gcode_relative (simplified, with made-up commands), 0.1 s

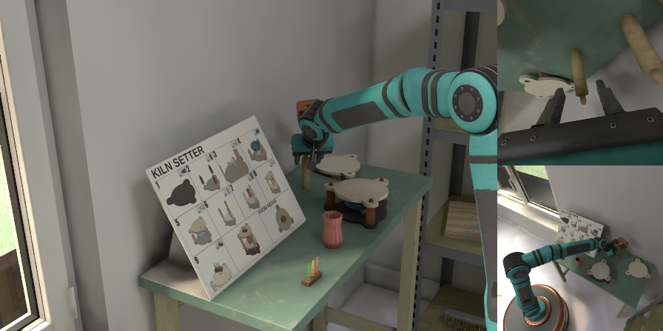R 881 72 104, 64 -18 -75, 27 96 0, 52. Camera -683 848 789, 87 -33 -37, -37 -93 -3

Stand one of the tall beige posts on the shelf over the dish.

G91 G1 X2.0 Y-0.7 Z-2.2
